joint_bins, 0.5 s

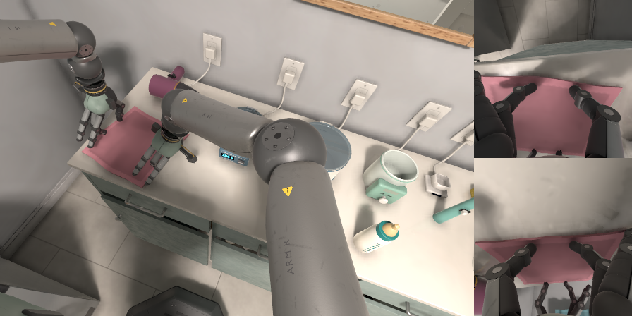R joints 92 -15 -121 60 -42 17 5, 549 220 20, 3 34 -94, -99 16 2, 52, tips 0 -36 145, 23 102 129, 0 34 147, -23 102 129. L joints 98 45 -126 70 -65 15 -74, 589 434 22, -3 1 -100, 98 -17 -4, 51, tips 0 35 145, 23 -103 129, 0 -34 147, -23 -103 129. Torso joints 774. Camera 191 -85 704, 54 10 -84, 33 -94 10

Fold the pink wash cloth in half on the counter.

127 127 128 125 128 129 127 69 128 132 128 128 128 128 128 124 128 128 128 128 127 127 128 126 129 129 127 85 128 124 128 128 128 128 128 132 128 128 128 128 127
